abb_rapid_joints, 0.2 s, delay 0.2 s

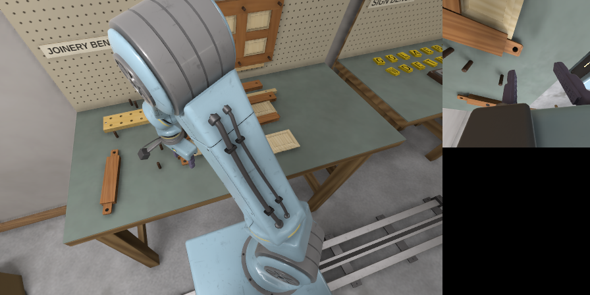R joints -46 26 -26 124 10 39 53, 421 172 71, -1 -1 -100, -83 -55 1, 57. Torso joints 506. Base. Camera 10 162 634, 56 -19 -80, -31 -95 0
MoveAbsJ [-46.3,26.5,-25.8,124.5,9.7,39.2,52.6], vmax, fine, tool0;
g_MoveTo 56.5;
Set_torso [505.8];
Set_base [0.0,0.0,0.0];

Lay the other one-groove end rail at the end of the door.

MoveAbsJ [-52.8,31.4,-17.7,113.4,3.2,43.9,45.7], vmax, fine, tool0;
